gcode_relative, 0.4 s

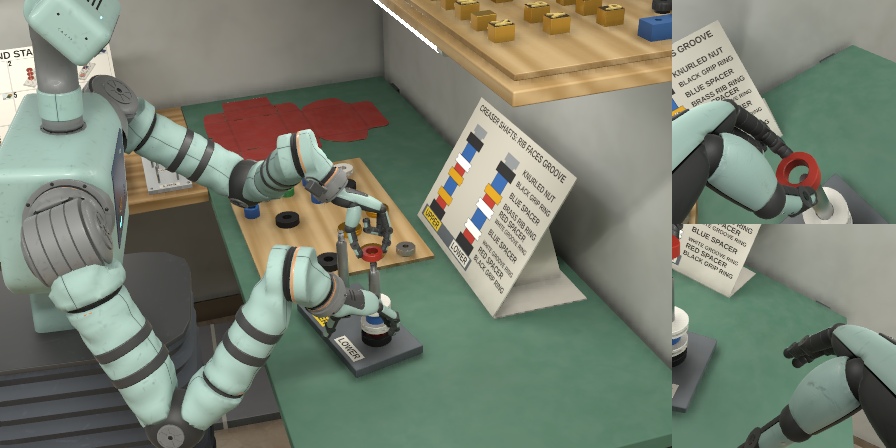R 440 -222 967, 0 35 -94, 100 0 0, 81, tips 13 -10 103, 18 89 104, 3 90 105. L 495 -52 1003, 5 -37 -93, -99 -13 1, 20, tips 13 -16 104, 13 -58 105, 6 -38 53. Base. Camera 293 -1304 1765, 10 87 -49, 99 -15 -6

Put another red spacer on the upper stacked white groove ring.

T1 G91 G1 X0.0 Y-0.1 Z0.0
T2 G91 G1 X-0.2 Y-1.4 Z-47.8 A0.0 B0.0 C0.0 S4.0
